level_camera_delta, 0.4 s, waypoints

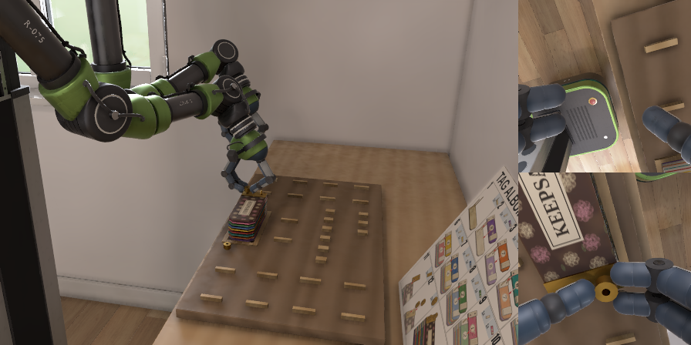R -22 502 1134, -2 100 0, -92 -2 40, 10, tips 0 -15 129, 12 13 130, -12 13 130. L -38 451 1356, 0 100 0, 84 0 -55, 53, tips 0 36 133, 12 -35 134, -12 -35 134. Base. Camera 583, 0 37 93, 100 -1 0

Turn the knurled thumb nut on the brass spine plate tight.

R501499502501392498497t500499501i500496501m500496501 L501500500t500500500i500500500m500500500 B500500500
